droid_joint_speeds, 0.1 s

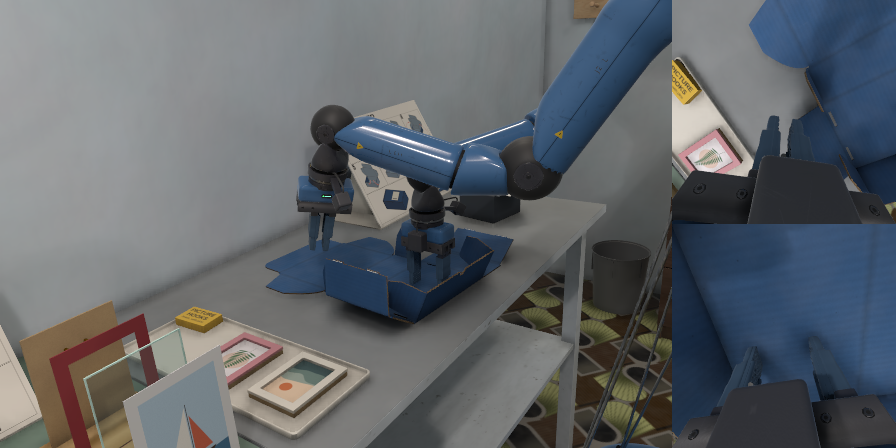R joints -44 38 39 0 -78 -39, 480 167 15, 0 0 -100, 99 -13 0, 55. L joints 16 24 84 7 -95 -63, 613 343 141, 26 -4 -96, -73 -66 -17, 13. Torso joints 759. Base. Camera -24 1159 535, 56 -76 -33, -82 -57 -8

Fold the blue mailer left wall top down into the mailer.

[0.00, 0.00, -0.01, 0.00, 0.00, 0.00, 0.41, -0.18, 0.42, -0.86, -0.08, 0.38, -1.20, 0.86, 0.000, 0.000, 0.000, 0.00]
